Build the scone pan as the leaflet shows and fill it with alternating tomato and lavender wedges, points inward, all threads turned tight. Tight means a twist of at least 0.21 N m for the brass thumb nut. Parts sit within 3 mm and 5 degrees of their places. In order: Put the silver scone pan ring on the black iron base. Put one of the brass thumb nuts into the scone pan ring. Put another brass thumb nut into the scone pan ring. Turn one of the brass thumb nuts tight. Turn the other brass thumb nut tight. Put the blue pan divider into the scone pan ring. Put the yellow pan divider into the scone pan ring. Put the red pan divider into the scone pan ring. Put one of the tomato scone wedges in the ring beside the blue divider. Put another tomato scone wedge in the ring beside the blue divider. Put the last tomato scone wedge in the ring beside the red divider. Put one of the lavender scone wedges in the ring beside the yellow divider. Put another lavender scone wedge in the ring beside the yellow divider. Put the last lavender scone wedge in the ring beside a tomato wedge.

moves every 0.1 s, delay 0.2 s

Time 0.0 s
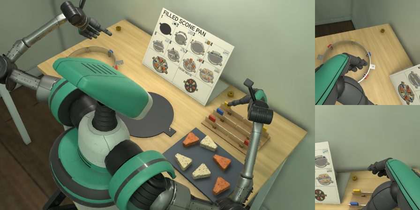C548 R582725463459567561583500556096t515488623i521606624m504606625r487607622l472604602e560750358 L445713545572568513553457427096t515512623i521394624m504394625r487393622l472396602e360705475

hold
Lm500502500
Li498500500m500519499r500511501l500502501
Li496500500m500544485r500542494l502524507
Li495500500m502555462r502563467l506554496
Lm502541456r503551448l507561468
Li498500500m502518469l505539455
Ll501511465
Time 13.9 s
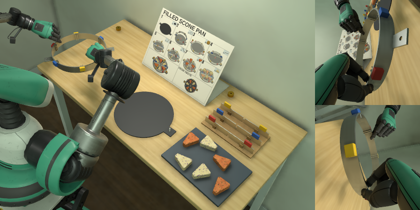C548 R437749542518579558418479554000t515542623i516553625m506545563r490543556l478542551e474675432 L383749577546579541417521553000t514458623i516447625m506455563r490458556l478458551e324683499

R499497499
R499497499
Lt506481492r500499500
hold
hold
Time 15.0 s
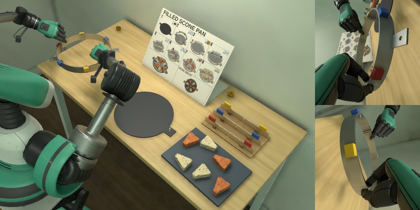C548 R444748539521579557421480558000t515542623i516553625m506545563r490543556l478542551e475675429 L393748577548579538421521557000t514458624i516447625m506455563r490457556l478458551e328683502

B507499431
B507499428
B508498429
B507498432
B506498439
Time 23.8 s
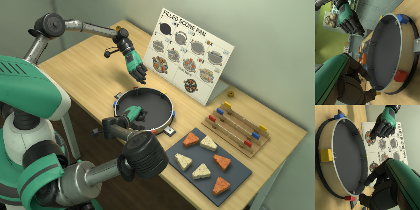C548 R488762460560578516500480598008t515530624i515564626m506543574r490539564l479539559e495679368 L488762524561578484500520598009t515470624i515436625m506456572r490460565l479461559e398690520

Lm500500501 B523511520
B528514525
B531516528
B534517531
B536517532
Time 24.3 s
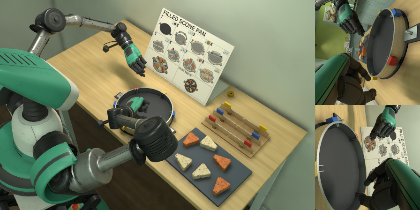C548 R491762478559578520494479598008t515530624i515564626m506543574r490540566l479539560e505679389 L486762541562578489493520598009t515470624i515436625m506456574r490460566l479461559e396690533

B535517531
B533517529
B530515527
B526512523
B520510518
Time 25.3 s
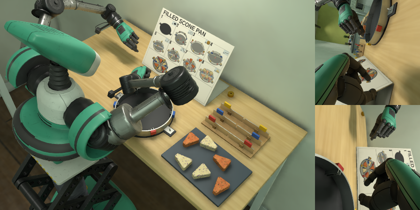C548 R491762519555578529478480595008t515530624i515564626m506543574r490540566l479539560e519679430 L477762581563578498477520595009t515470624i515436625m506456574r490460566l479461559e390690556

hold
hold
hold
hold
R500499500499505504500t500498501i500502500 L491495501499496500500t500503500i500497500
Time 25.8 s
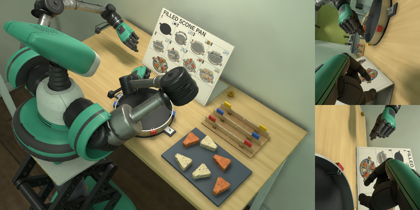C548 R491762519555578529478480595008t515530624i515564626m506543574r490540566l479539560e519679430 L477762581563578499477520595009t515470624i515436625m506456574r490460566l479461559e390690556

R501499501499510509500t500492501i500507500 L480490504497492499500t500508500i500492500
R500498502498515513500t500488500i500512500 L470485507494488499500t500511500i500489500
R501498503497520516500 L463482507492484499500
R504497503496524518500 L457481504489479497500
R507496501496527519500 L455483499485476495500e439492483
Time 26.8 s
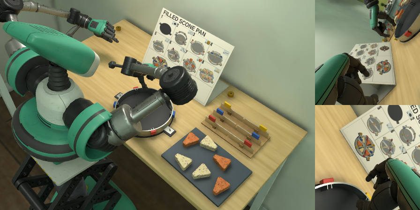C548 R494761518520598498547493588027t515518624i515576626m506543574r490540566l479539560e519682433 L448751581570571508438554558026t515482624i515425625m506456574r490460566l479461559e349686547

R511497496496530517500e501503501 L490510500474478492500
R509498495495529518500 L490509505474477493500
R508498495495529518500 L489508510474477493500
R508498496496529519500 L489505513474477492500
R508499496497529519500 L489503515475476491500
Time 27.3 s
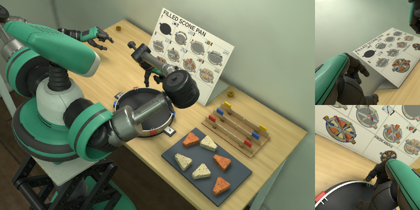C548 R499759516481598491584521549027t515518624i515576626m506543574r490540566l479539560e521685432 L442756580578562506438578495026t515482624i515425625m506456574r490460566l479461559e335695542

R507499496496528519500 L489501517476476490500
R506499497496528519500 L488498518476477488500e498498498
R505499499496528519500 L488497518476477487500
R505500500496528519500 L489496517477476487500
R505501500496528519500e505511494 L489496517477476486500
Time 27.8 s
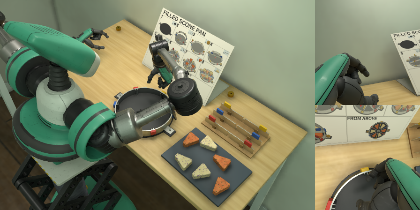C548 R501758515446584505584555499027t515518624i515576626m506543574r490540566l479539560e525691429 L436757588585551514468570437026t515482624i515425625m506456574r490460566l479461559e332696539

R506500501496529520500e505510493 L489495516477477485500e499501499
R505501503496529520500 L490495514478477484500e499503500
R505502505496528519500 L490497512478477483500e499506501
R505502506496528519500 L491498510478478483500
R505502507496529519500 L491499508478478483500
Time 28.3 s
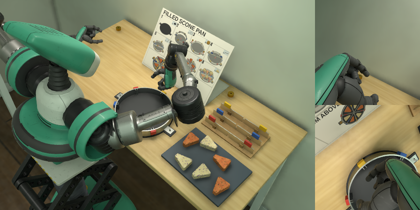C548 R503758516429561535546578457027t515518624i515576626m506543574r490540566l479539560e528697426 L430755597587537532517537409026t515482624i515425625m506456574r490460566l479461559e331697539

R505503508496529519500 L492500506478478482500
R505503509497529519500 L493500503477478482500
R505502511497529518500 L495501501477478482500
R505502511496529519500e503509491 L496501500478479482500
R505502511497528519500e502507489 L498501498478479482500
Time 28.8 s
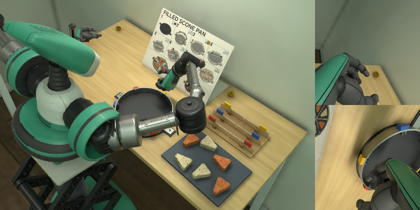C548 R506758522439541568488580441027t515518624i515576626m506543574r490540566l479539560e530704421 L425754602581526553558485420026t515482624i515425625m506456574r490460566l479461559e330701540

R505501512497528519500 L499500497478479481500
R504499512497528520500 L500497497478479481500
R504500511497528520500 L501498496478479481500
R505497511498528520500 L503494497479478481500
R505495510499528520500 L505493499479478480500
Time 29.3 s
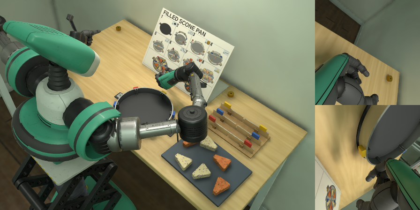C548 R510759530474529592428558462027t515518624i515576626m506543574r490540566l479539560e531710415 L424754601563527573566432468026t515482624i515425625m506456574r490460566l479461559e332711543

R505494508499528521500 L505491500479478480500
R506493507499527521500 L505489501480478481500
R507491505500527521500 L506488502480478481500
R508490503500527521500 L506488504480477481500e517516510
R510489501501527522500 L506488506481477482500e518512510
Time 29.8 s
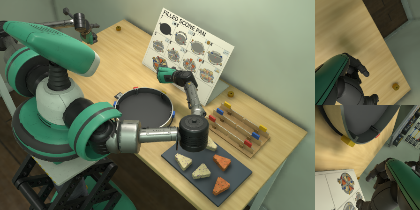C548 R515755536513530594403523506027t515518624i515576626m506543574r490540566l479539560e532713408 L425750601542538582538410522026t515482624i515425625m506456574r490460566l479461559e339723549

R511488498501527522500 L506487507481477482500
R514487494501527521500 L506488509481476482500
R515487491501528520500 L506490511481475483500
R518489488501528520500 L506491513481474485500
R520490484500528519500 L506493513480474486500
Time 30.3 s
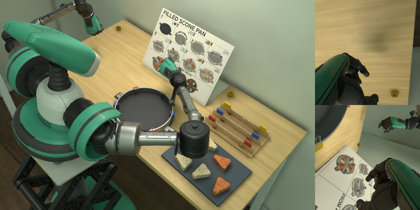C548 R523750534544542580417484554027t515518624i515576626m506543574r490540566l479539560e531710402 L428744605522558579488422561026t515482624i515425625m506456574r490460566l479461559e349729554

R523492479499529518500 L507496514480474487500
R525493475498530518500 L507499515481473488500
R528495471497530517500 L507502516482472490500
R531497468495530516500 L507504516482471491500
R534499466492529516500 L509507516482470493500
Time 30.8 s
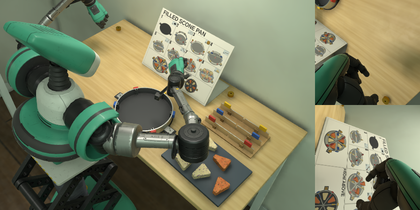C548 R536746522561562549467463587027t515518624i515576626m506543574r490540566l479539560e530706395 L431743612504581558438456566026t515482624i515425625m506456574r490460566l479461559e362733557

R536500466489528516500 L509509517483470494500
R539500468488525517500 L510511518484469495500
R541499473488521518500 L510513519485468496500
R543497481489516519500 L510515518486468498500
R543496491491512519500 L510517519487467499500
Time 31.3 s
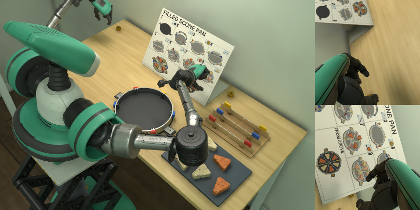C548 R555748503551586507525478594027t515518624i515576626m506543574r490540566l479539560e528702392 L435749620491596525406483530026t515482624i515425625m506456574r490460566l479461559e374733559

R543497503495508518500 L511517521490466499500
R542499514499504517500e504495535 L511516523493465499500
R539504522502502515500 L510516524495465500500
R535511526504500512500 L509515526497465500500
R528520526505499509500 L510512529500464498500
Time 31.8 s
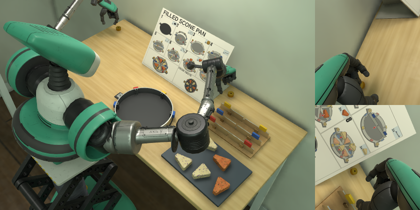C548 R577747503519598491543500590027t515518624i515576626m506543574r490540566l479539560e530699407 L441758630487599495405486471026t515482624i515425625m506456574r490460566l479461559e383732560

R522524525505499507500 L510506531504464496500
R516527521504500506500 L510502532508466496500
R511528517503500504500 L510501531510469497500
R507528512503500502500 L507509524509477498500
R505527508502500501500 L504519515506486499500
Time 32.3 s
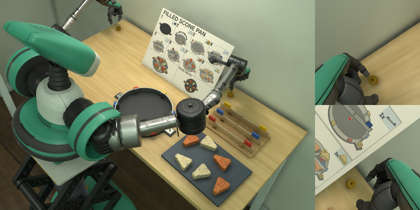C548 R589759516502600497542502591027t515518624i515576626m506543574r490540566l479539560e529710428 L447762645498600493442493419026t515482624i515425625m506456574r490460566l479461559e392730559

R503522504 L502520508504493500500
R500515502 L500516503
R500508500 L499509500
hold
hold
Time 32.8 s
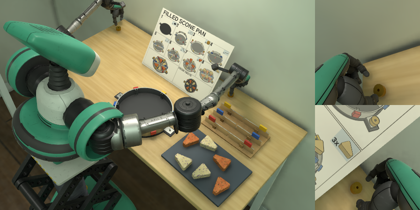C548 R591770519500600499542501591027t515518624i515576626m506543574r490540566l479539560e528716432 L449770651500600499459499409026t515482624i515425625m506456574r490460566l479461559e394733559

hold
R499509504t500503500i500497500 L499509497t500497500i500502500
R498517508t500509500i500491500 L498518493t500492500i500508500
R498519507t500503500i500496500 L498521495t500498500i500503500
R499515503t500506499i500494499m500500499r500500499l500500499 L499517498t500495499i500505499m500500499r500500499
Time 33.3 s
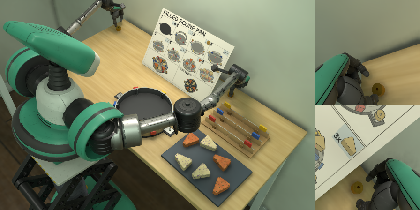C548 R590774520500600499542500591025t515519624i515575626m506543574r490540566l479539560e527718435 L448774650500600500458500409024t515480624i515426625m506456574r490460566l479461559e391737558

R499510500t499500500i500497500m500501500r500500501l500500499 L500509499t499500500i500501500m500501500r499500500
Rt500503500i500495500m499500500r500500501l500500499 Lt500497500i500503500
Ri500496500m500500501r500500501l500500501 Lt500498501m500500501
Rt500504501i500501500 Lt500497500i500504500
Rt500502500i500496499r500500499 L500500500t500497500r501500500
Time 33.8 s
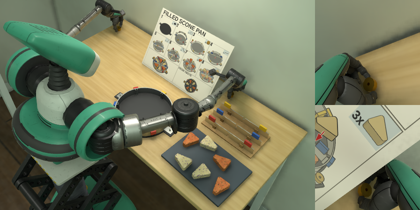C548 R590779522500600500542500591016t515524624i515568626m506544574r490540566l479539559e527721436 L448780650500600500458500409017t515476624i515431625m506457574r490460566l479461559e391739557

Rt501506499i501491498m500500498r500500498l500500498 Lt500498500i500501500
Rt501510497i502486496m500500497r500500497l501500497 Lt500494499i500505499m500500498r500500499l500500499
Rt501512497m500500497r500500497 Lt501489497i501510497m500500497r500500497l501500497
Rt501514497i502487497m500500497r500500497l501501497 Lt501488497i501512497m500500497
Ri501488497m500500497r500500497 Lt501487497i502513497m500500497r500500497l501499497
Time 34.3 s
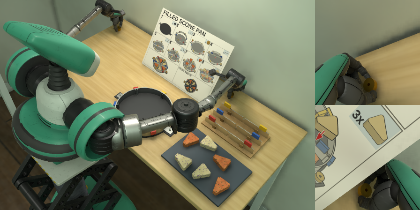C548 R590779521500600500542500591014t515525625i516565625m506543573r490540565l479539558e527721436 L448780649500600500458500409014t515474624i515432625m506456574r490460566l479461559e391739557

Rm500500497r500500497l500500498 Li502512497m500500497r500500497l501499498
Ri501487496m500500497r500500497l500500498 Lm500500497l500500498
Lm500500497r500500497l500500498
Rm500500497r500501497l500501498
Lm500500497r500499497l500499498
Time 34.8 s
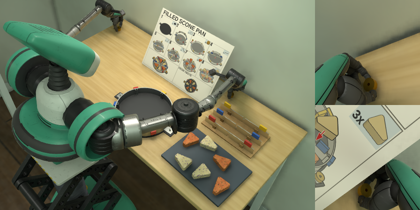C548 R590779521500600500542500591013t515526625i515565625m507544568r490540560l479540554e527721436 L448780650500600500458500409013t515472624i516434625m507456569r490460561l479460555e391739557

R500499500t501513496m500500497l500501498 L500499500
R500495499r499501499e501494498 L500495499m500500497r500499498l500499498
R500489498 L500490498
R501482496m500501499r500501499l500501499 L499482496
R500476495 L499475494m500499499r499499499l500499499
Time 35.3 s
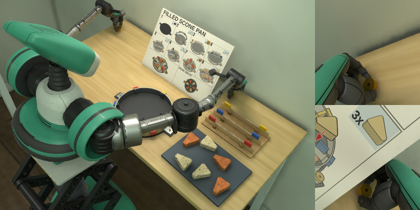C548 R590778521500600499542500591013t515526624i515565625m507544564r490541557l478541552e527719435 L448778649500600500458500409013t515472624i516433625m507456565r490459557l478459552e390739558

R501471494 L499471492
R501469492r499502499 L500469491
R501472493 L500473491r500498499
R501478494 L500478493
R500488497 L500488496
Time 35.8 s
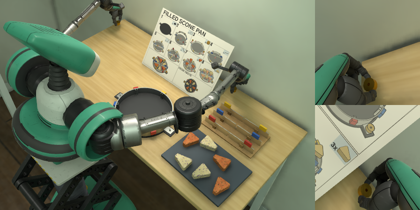C548 R591764518501600500542500591014t515526624i515565625m507545563r490543556l478542551e529712430 L448765646500600500458500409013t515472624i516433625m507455563r490458556l478458551e387737559

hold
hold
L500499500
hold
B498496500
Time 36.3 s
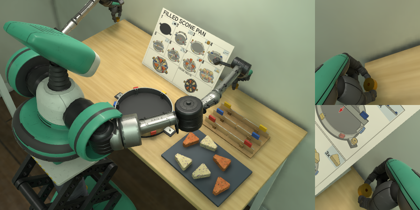C548 R591760517500600500542500591014t515526624i515565625m507545563r489543556l478542551e529711430 L448761644500600500458500409013t515472624i516433625m507455563r490457556l478458551e387736559

B493488500
B488478501
B484471501
B480464500
B476459500
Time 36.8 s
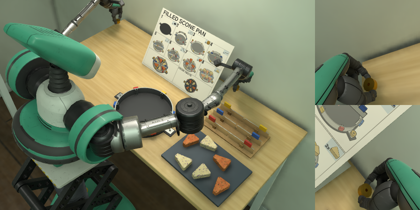C548 R592760513500600499542501591014t515526624i515565625m507545563r489543556l478542551e531711424 L449761640500600499458499409013t515472624i516433625m507455563r490457556l478458551e388736553

B475455501
B474454501
B474454501
B475456501
B477459501
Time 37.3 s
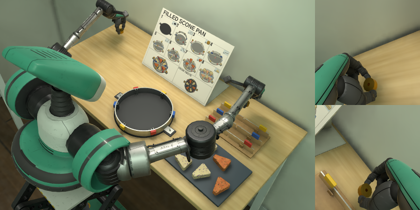C548 R599760487500600500542500591014t515526624i515565625m507545563r489543556l478542551e537711400 L456760614500600500459500409013t515472624i516433625m507455563r490457556l478458551e395736529

B479464500
B483471500
B488479501
R499499502500500500500 B493487501
R499500503
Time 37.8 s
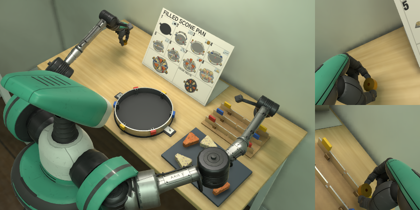C548 R606760463500600500541500591014t515526624i515565625m507545563r489543556l478542551e544711375 L462760589500600500459500409013t515472624i516433625m507455563r490457556l478458551e401736503

hold
hold
hold
hold
hold
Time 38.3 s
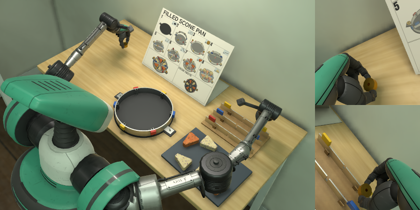C548 R606760462500600500541500591014t515526624i515565625m507545563r489543556l478542551e545711374 L462761588500600500459500409013t515472624i516433625m507455563r490457556l478458551e401736502

hold
hold
R488499501 L499500491
R474500501500499500500 L499499479500499500500
R461499501 L498499469
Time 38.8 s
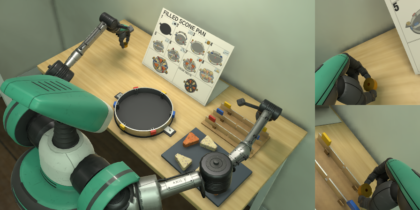C548 R606760462500600500541500591014t515526624i515565625m507545563r489543556l478542551e545711374 L462760588500600500459500409013t515472624i516433625m507455563r490457556l478458551e401736502

R453499503500499500500 L498499464500499500500
R449500504 L498500460
R448500504500498501500e500489483 L499501457499499500500
R447500504e499487488 L499501456499498500500
R446500504500498501500 L499500455
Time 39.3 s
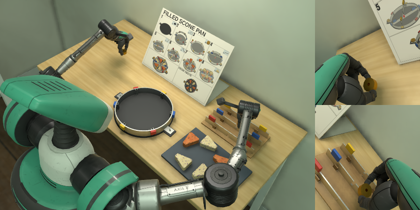C548 R585760463501600500540500592014t515526624i515565625m507545563r489543556l478542551e547708361 L462760572500600501460501408013t515472624i516433625m507455563r490457556l478458551e390743500

R447500503 L498500455499499500500
R447500504 L498500456t502488497
R447500504500498500500 L499500456499498501500
R447500504 L499500456
R448500504500498501500e498491509 L499500456499499500500
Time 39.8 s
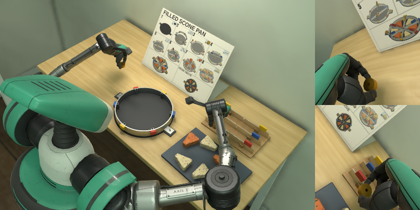C548 R554761465500600500538500593014t515526624i515565625m507545563r489543556l478542551e546702358 L461761545500600501463501407013t515472624i516433625m507455563r490457556l478458551e378747495

R448500504 L499500457499499500500e493502497
R450501504499499500500 L499503462e495501497
R454501504500499500500 L499505468499499500500e497502497
R464509502 L499511477e498505497
R475512502500499501500 L500512486499499501500e497504497
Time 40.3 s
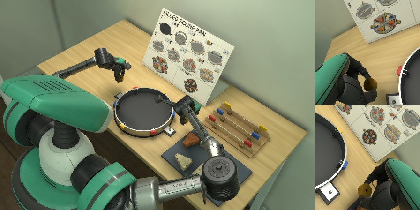C548 R526761467501600500535500594014t515526624i515565625m507545563r489543556l478542551e544698365 L461762523500600501465501406013t516472624i516434625m507455563r490457556l478458551e374749493

R487514501 L500512493e497503497
R496513500 L500511497
R499508499 L500506499
L500501500
hold
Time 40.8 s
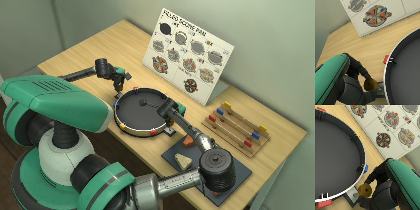C548 R517767468500600500534500594014t515526624i515565625m507545563r489543556l478542551e544699369 L461768518500600500466500406013t516472624i516434625m507455563r490457556l478458551e373751492

hold
R500501500t500514497i502488497 L500500500
R500502500 L500501500
R499503500 L499503500
R499504500 L499505500
R499505499499500499500 L499505500500500499500
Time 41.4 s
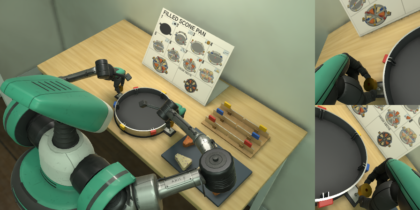C548 R517769468500600500534500594013t514527624i515566626m507545563r489543556l478542551e544700369 L461769518500600500466500406013t516472624i516434625m507455563r490457556l478458551e372751492

R500505499 L499505499
R500505500 L499505499
R499505500 L500505500
R499505500 L500504500
R500503500 L500503500
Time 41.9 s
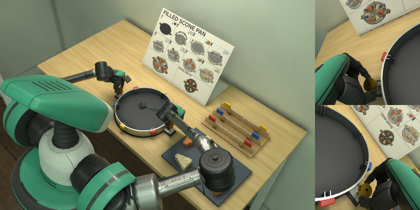C548 R516772468500600499534501594013t514527624i515566626m507545563r489543556l478542551e544701370 L460772518500600500466500406013t516472624i516434625m507455563r490457556l478458551e370751491

R500502500500504500500 L500502500501503500500
R500502499500511500500t503513497 L500502499501511500500
R500503499500516500500 L500503499500517500500
R500503500500518500500 L500503500500518500500
R500503500500519500500 L500503500500518499500
